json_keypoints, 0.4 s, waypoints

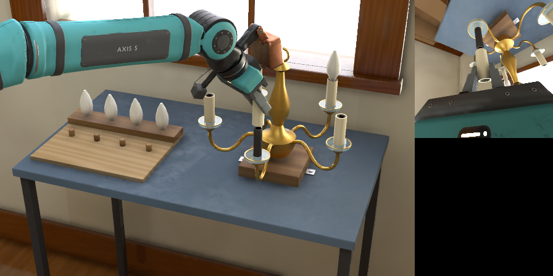R 577 -390 251, 45 -34 -82, 60 80 0, 25. Base. Camera -699 -711 912, 82 28 -49, 32 -95 -1
{"arm": {"points": [522.4, -348.8, 350.0, 563.1, -407.8, 251.2, 590.0, -372.0, 251.1]}, "base": [0.0, 0.0, 0.000]}

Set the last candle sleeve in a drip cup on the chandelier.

{"arm": {"points": [522.2, -348.2, 337.2, 564.0, -405.6, 238.3, 588.7, -372.9, 238.2]}}
